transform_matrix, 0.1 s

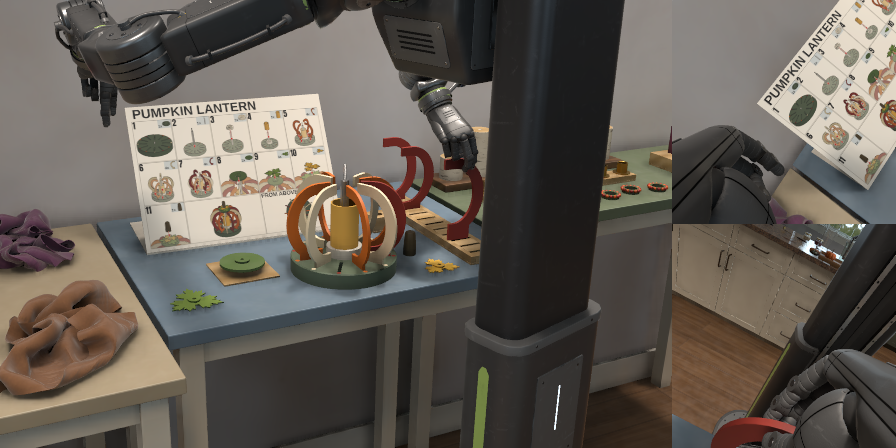R 221 -206 1004, -9 -25 -96, -94 34 0, 2, tips 12 30 104, 20 44 105, 6 45 105, -8 36 47, -18 35 43. L 574 334 1110, 0 0 -100, -82 57 0, 45, tips 13 0 104, 13 -79 105, 6 -37 62, -8 -34 55, -18 -32 50. Base. Camera -823 1020 1472, 71 -61 -35, -65 -76 1
right matrix: -0.326 -0.941 -0.093 0.221 -0.907 0.339 -0.249 -0.206 0.266 0.003 -0.964 1.004; gripper: 0.002; thumb: 0.012 0.030 0.104; index: 0.020 0.044 0.105; middle: 0.006 0.045 0.105; ring: -0.008 0.036 0.047; little: -0.018 0.035 0.043
left matrix: -0.573 -0.820 0.001 0.574 -0.820 0.573 -0.003 0.334 0.002 -0.002 -1.000 1.110; gripper: 0.045; thumb: 0.013 0.000 0.104; index: 0.013 -0.079 0.105; middle: 0.006 -0.037 0.062; ring: -0.008 -0.034 0.055; little: -0.018 -0.032 0.050
base: 0.000 0.000 0.000

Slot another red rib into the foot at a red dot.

right matrix: -0.511 -0.849 -0.136 0.208 -0.822 0.528 -0.211 -0.170 0.251 0.005 -0.968 1.008; gripper: 0.000; thumb: 0.014 0.040 0.101; index: 0.019 0.040 0.103; middle: 0.005 0.040 0.103
left matrix: -0.573 -0.820 0.001 0.574 -0.820 0.573 -0.003 0.334 0.001 -0.003 -1.000 1.111; gripper: 0.046; middle: 0.006 -0.037 0.063; little: -0.017 -0.032 0.049
